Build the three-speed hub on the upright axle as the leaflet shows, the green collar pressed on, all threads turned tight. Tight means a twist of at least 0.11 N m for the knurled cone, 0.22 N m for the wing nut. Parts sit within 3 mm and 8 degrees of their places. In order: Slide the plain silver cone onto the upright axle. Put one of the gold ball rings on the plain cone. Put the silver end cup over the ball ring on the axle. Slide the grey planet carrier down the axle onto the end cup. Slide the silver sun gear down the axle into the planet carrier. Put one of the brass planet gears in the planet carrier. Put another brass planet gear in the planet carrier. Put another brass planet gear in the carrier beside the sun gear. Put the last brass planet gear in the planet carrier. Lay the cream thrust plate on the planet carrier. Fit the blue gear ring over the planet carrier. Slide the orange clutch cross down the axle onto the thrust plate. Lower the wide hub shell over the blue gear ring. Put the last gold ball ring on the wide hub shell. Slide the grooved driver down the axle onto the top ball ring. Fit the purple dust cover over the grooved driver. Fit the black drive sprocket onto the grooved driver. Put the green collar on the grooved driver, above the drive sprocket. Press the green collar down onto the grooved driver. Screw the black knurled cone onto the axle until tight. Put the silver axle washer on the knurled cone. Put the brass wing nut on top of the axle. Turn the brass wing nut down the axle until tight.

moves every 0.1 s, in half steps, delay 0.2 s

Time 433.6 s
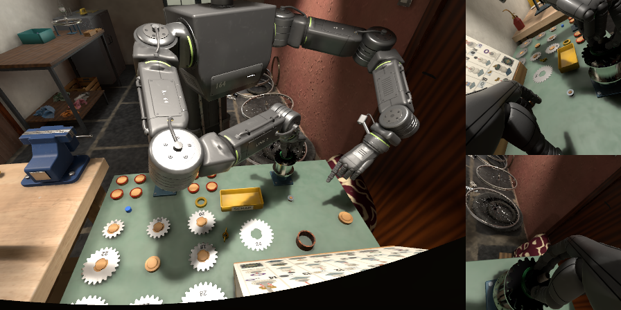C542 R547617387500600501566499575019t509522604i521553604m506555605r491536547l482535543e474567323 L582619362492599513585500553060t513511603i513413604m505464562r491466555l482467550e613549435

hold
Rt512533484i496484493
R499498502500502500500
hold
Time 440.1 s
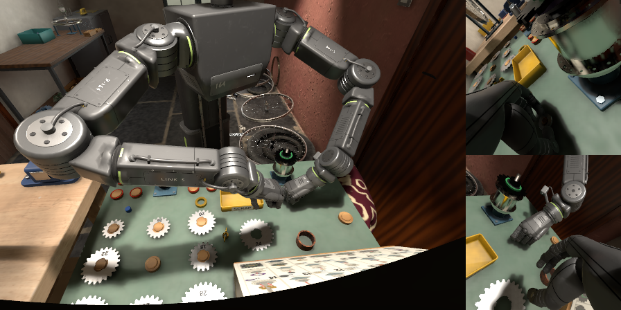C542 R522618335500600500594500534030t513518604i520561605m505561605r491534556l482533550e429556321 L551649361500600500599500511009t514477591i515446592m505464563r492466556l482468550e601568419

Lt500498498i501505498m500500498r500500498l501499499
Li501506498m500500497r500500497l501500498
Lt501497499
Lm500500497r500500497l501500498
Lt500497499i500504499l500500498
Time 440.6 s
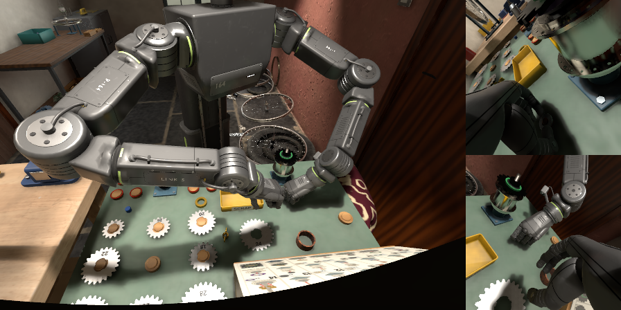C542 R522618335500600500594500534030t513518604i520561605m505561605r491534556l482533550e429556321 L551649361500600500599500511009t514476590i515447592m505463561r492466554l482467549e601568419

Lm500500497r500500498l500500498
Li501505498r500500498l500500498
Lm500500497
L501496503r500499498l500499499e501496498
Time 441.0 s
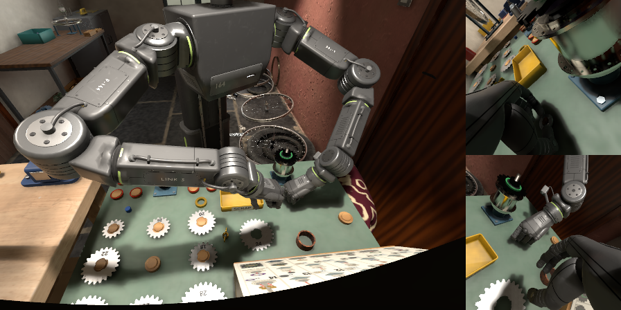C542 R522618335500600500594500534030t513518604i520561605m505561605r491534556l482533550e429556321 L551649361500600500599500511008t514476590i515447592m505463557r492467551l482467546e601568419

L501488503e504488498
L501474503e508478498
L501456503m500499499r500499499l500499499
L499434506i500504498
